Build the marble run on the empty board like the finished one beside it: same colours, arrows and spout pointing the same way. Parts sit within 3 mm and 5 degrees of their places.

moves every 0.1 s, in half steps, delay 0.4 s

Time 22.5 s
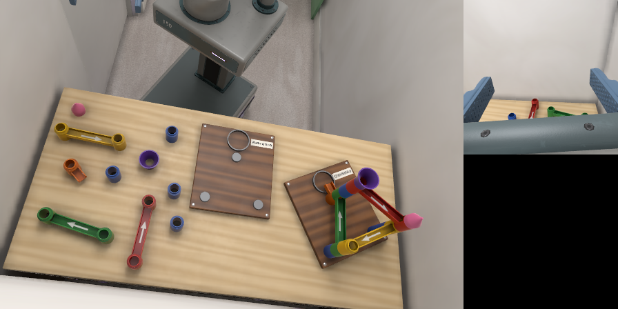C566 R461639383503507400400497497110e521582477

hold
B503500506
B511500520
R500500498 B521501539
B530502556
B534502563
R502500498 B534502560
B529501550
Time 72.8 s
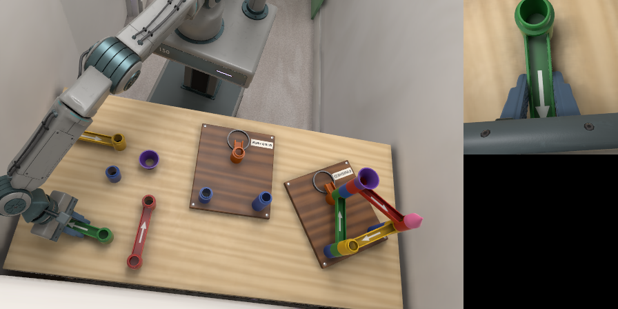C566 R444750293548587485471499404025e464666368

R552450509500534500500
R553470511500538500500
R553486511500538498500
R553490511500538498500
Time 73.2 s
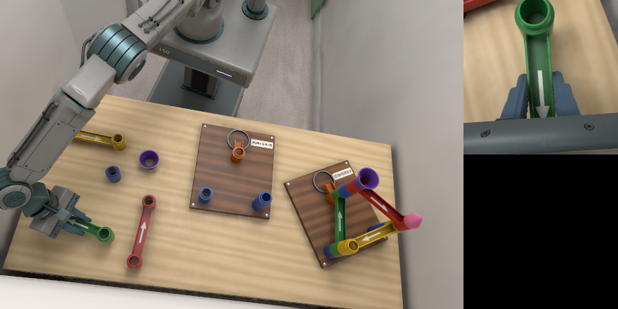C566 R447740293547586481463499407025e468655368

R551492511500538500500
R552492509500538500500
R551492511500538500500
R553492515502538500500
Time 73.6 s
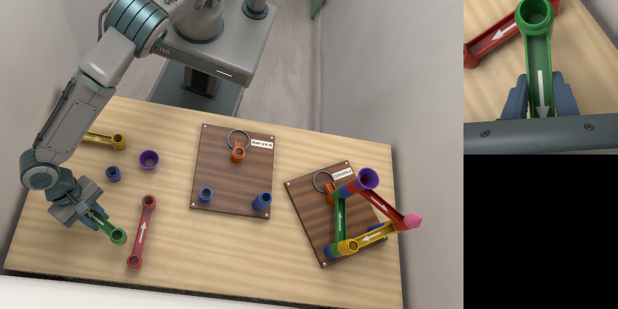C566 R458734295540586469439499420025e479635371

R553490519502538500500
R553490521500538500500
R553492523500538500500
R555492525500538500500
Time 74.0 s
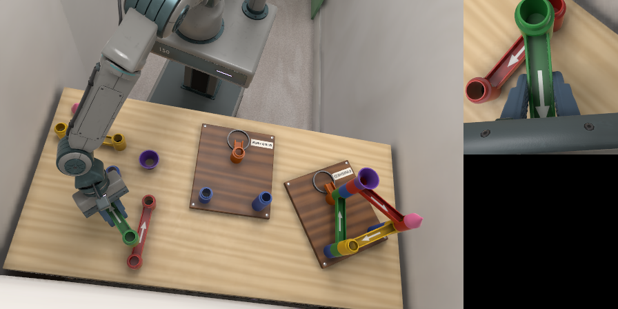C566 R469732297530586459420499441025e488623375

R554492529500538500500
R554492533500538500500e540466530
R554492535500538500500e544470529
R558494538500538500500e559474526
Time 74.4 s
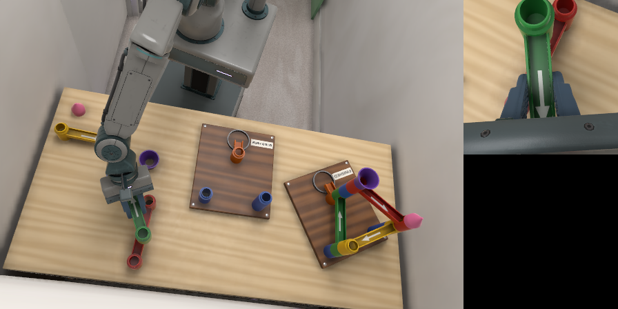C566 R480731302517586452406499465025e497614380

R558494544502540500500
R557494545502540500500
R557492547500540500500
R557492547500540500500
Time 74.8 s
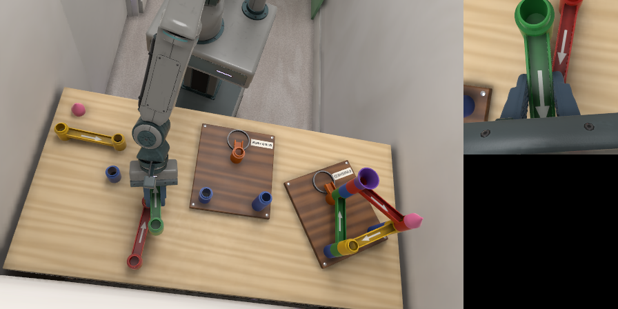C566 R491729309503586449400499492025e506607386

R557492547500538500500
R557494547500538500500
R557494547500538500500
R555494547500538500500
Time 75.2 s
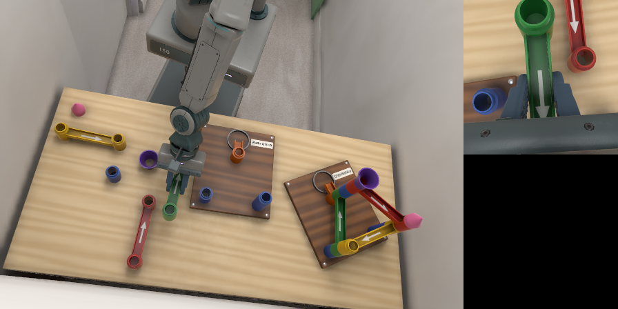C566 R503727318489586451402499521025e525603392

R544494539500530500500e546500537
R530496528502522500500e521498523
R515498513e505498510
R506500504e500500502
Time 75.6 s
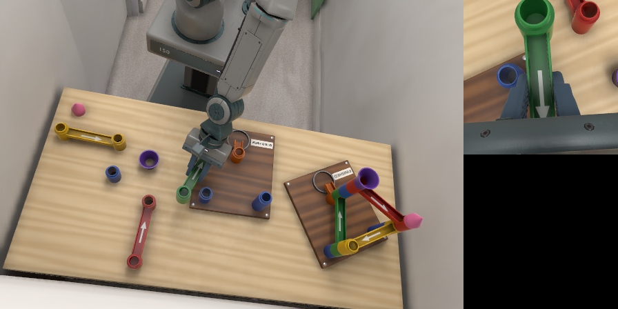C566 R516726328476586455411500547025e545603401

R500500500500500500500e498500500
Re498500500
hold
R504500500
